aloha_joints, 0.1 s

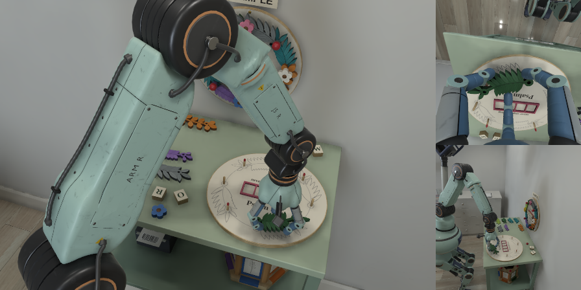R joints 36 22 118 10 32 -112, 324 -251 54, 1 -1 -100, 38 92 -1, 53, tips 0 -35 146, 29 17 146, -30 17 146. Torso joints 231. Base. Camera -280 -272 812, 72 19 -67, 29 -96 4
[0.623, 0.387, 2.060, 0.182, 0.553, -1.947, 0.37, 0.000, -0.035, 0.146, 0.029, 0.017, 0.146, -0.030, 0.017, 0.146, 0.231, 0.000, 0.000, 0.000]

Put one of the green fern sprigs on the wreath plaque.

[0.623, 0.393, 2.062, 0.185, 0.546, -1.949, 0.27, 0.000, -0.028, 0.145, 0.022, 0.011, 0.144, -0.022, 0.011, 0.144, 0.231, 0.000, 0.000, 0.000]
